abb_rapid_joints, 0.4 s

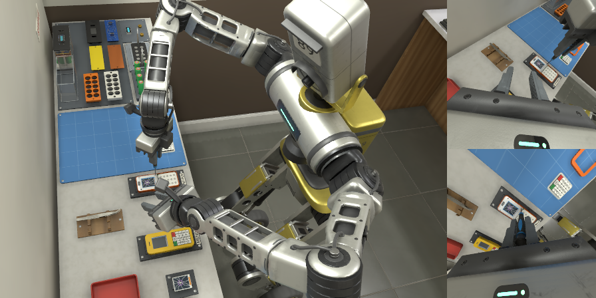R joints 109 32 -110 106 -77 77 -67, 417 -110 107, 0 0 -100, -69 -72 1, 16. L joints 120 41 -132 118 -92 13 -163, 461 42 139, 37 -67 -64, -88 -48 0, 34. Torso joints 349. Base. Camera 572 534 1006, -30 -54 -78, -93 34 12
T_ROB_R: MoveAbsJ [108.8,32.4,-109.8,105.8,-76.8,77.2,-66.9], vmax, fine, tool0;
T_ROB_R: g_MoveTo 15.7;
T_ROB_L: MoveAbsJ [120.4,41.0,-132.0,117.6,-92.5,12.5,-163.1], vmax, fine, tool0;
T_ROB_L: g_MoveTo 34.2;
Set_torso [348.9];
Set_base [0.0,0.0,0.0];

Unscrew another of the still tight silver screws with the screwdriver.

T_ROB_R: MoveAbsJ [105.7,33.6,-106.2,106.1,-78.9,79.7,-121.2], vmax, fine, tool0;
T_ROB_R: g_MoveTo 0.3;
T_ROB_L: MoveAbsJ [120.4,41.0,-132.0,117.6,-92.3,12.5,-163.3], vmax, fine, tool0;
